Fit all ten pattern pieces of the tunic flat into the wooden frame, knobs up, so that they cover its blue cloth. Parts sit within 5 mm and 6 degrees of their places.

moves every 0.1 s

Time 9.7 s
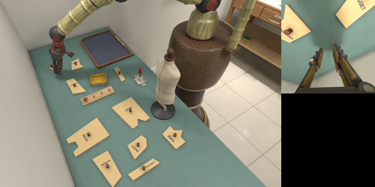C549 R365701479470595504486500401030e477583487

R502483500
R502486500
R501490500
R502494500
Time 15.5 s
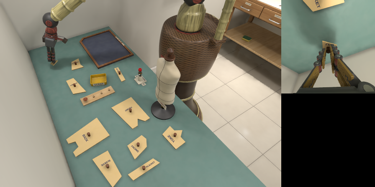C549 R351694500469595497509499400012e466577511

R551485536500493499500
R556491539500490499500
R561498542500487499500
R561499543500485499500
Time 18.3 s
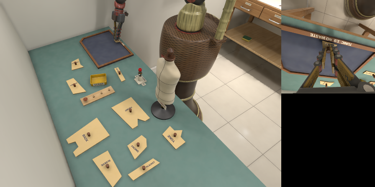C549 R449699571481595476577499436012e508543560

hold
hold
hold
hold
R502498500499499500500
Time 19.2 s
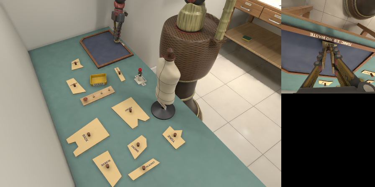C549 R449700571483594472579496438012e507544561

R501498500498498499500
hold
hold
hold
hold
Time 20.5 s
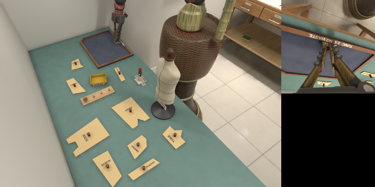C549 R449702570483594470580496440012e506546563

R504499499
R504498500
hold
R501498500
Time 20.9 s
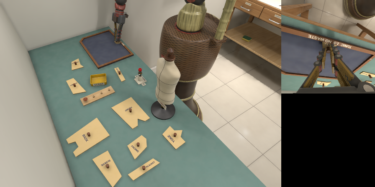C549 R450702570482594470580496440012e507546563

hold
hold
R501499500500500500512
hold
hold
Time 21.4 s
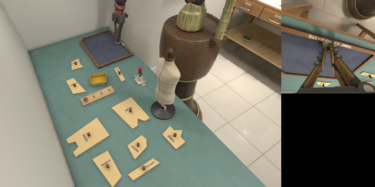C549 R450703570483594470580496440012e506546563

hold
hold
hold
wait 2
R502492499
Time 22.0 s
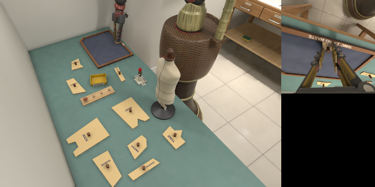C549 R450703570483594470580496440024e506546563

R502485497
R501477490
R501476480500500500506
R501479463
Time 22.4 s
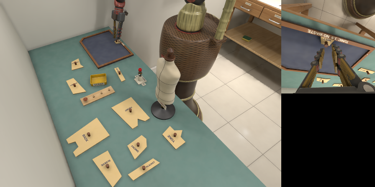C549 R450697568483594471580496440024e509541559

R501485447501500499500
R502492434502500499500
R503496427502500499500
R505499425502500498500
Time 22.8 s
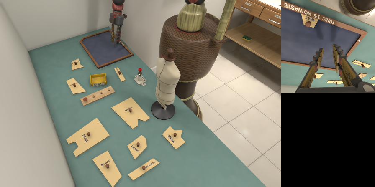C549 R450692547483595473580497440030e509534544

R506499425502500498500
R507498426502500498500
R509498426503500498500
R511498426504500497500
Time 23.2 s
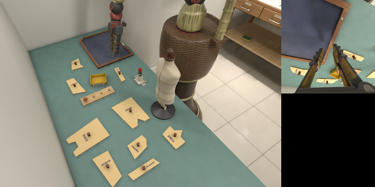C549 R453692514487597478580497439030e508531525

R512499425504500496500
R513499426504500496500
R514499427504500496500
R517498427504500496500
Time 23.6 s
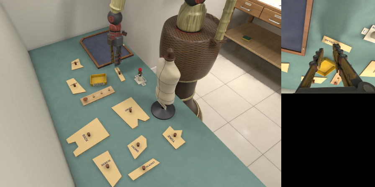C549 R457692485492599486579498439030e504528504

R518499427505500496500
R520498428505500496500
R520499428504500496500
R522498429503500497500
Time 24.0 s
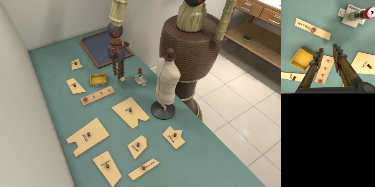C549 R465692456497600494579499439030e505527482

R523498430503500497500
R524498430502500497500
R525499430502501497500
R526499432
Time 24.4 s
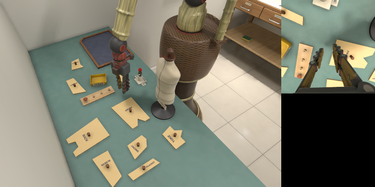C549 R473692431499600498579499439030e512531464

R526498435501500499500
R523498446
R519500459
R511505475499500499500
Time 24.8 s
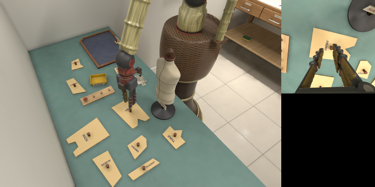C549 R483693405500600501579500438030e519536451

R505510488
R501513497
R500512500
R500506501
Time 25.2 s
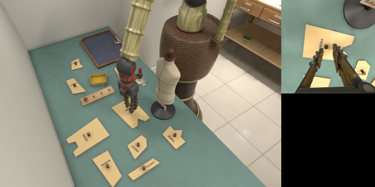C549 R484697401501600501579499438030e519540448

R501502502
hold
hold
hold
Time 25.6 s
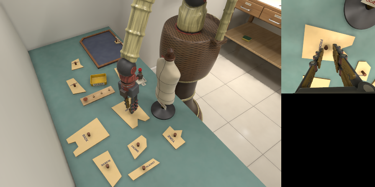C549 R485699401501600500579499438030e518541448

hold
hold
R500498503
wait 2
R500498501
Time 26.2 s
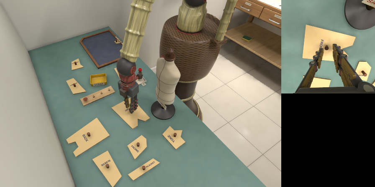C549 R484699402501600500579499438030e518541448

hold
hold
R500505504
R499511506500501500500
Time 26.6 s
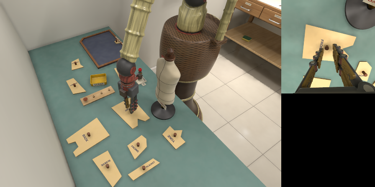C549 R484699402501600500579499438030e518541448

R499515506
R499512503500500500477
R501508502
R501503501
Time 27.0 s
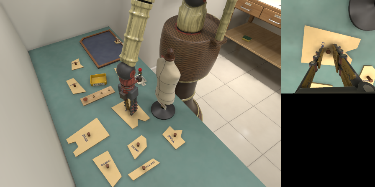C549 R484705403501600501579499438030e516545446

hold
hold
hold
hold
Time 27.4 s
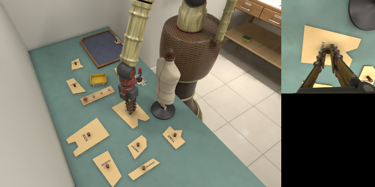C549 R484705403501600500579499438013e516545446

hold
R500492502
R499485503
R496476507500502500500
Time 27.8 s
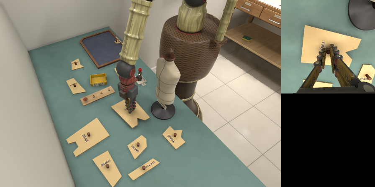C549 R484703403501600500579499438012e517543447

R493471516500503500500
R485471529500506500500
R478475542500510500500
R473485554501515500500
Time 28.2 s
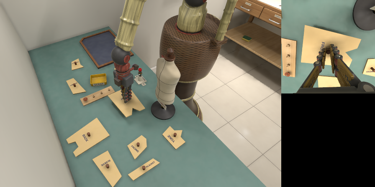C549 R477692415501600500572499430012e515535456

R471492561501519500500
R471498566501523500500
R472498567501527500500
R475498569501529500500
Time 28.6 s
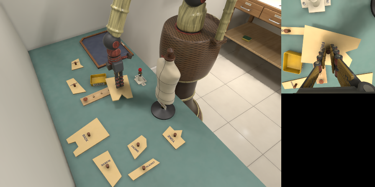C549 R466691441502600500545499411012e508531470

R477498569501530501500
R479499569501531501500
R481499569501532500500
R483499570501532500500
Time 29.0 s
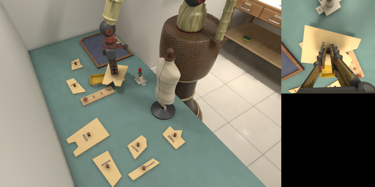C549 R457691468502600499504499400012e501529486

R485499571501531500500
R488498572502531500500
R490498573502530500500
R492499573502528501500
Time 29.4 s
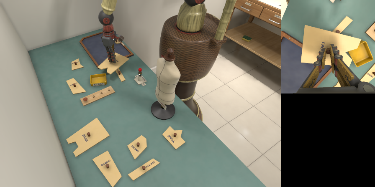C549 R453691496502600499463500407012e497527503

R495499572501526500500
R497499570501522500500
R498499566501518500500
R500501555502513500500
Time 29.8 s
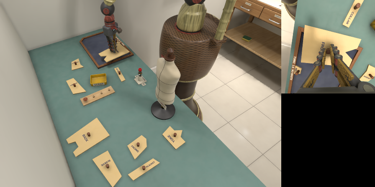C549 R451691523502600499438500422012e496527521

R501503541502509500500
R501510524502505501500
R501516512501502501500
R501518504
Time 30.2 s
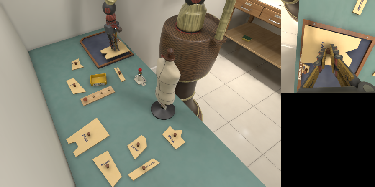C549 R451696532501600500433501426012e494531528

R501514501
R501508499
hold
hold
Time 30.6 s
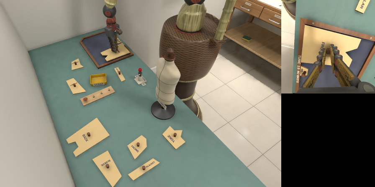C549 R451700532501600500433501426012e492534528

hold
R501498500
R501498500
R502498499
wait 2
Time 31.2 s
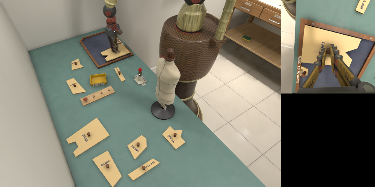C549 R452700532501600500433501426012e492534528

hold
R501500501
R502501501499500501500
R502503501
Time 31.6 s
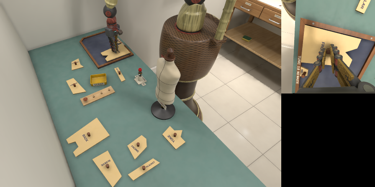C549 R452701532501600499433500426012e491534529

R502503500
R501504500
R501503499
R502502499
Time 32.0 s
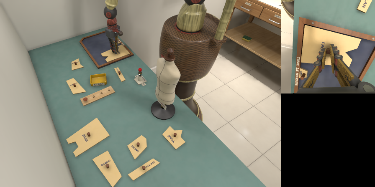C549 R452703533501600499433500426012e490536529

R502500500
R503499500
R504499501
hold
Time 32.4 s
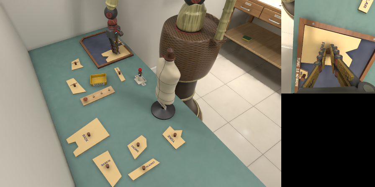C549 R452703533500600499433500426012e490536529

hold
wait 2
R502498499
hold
R503498499
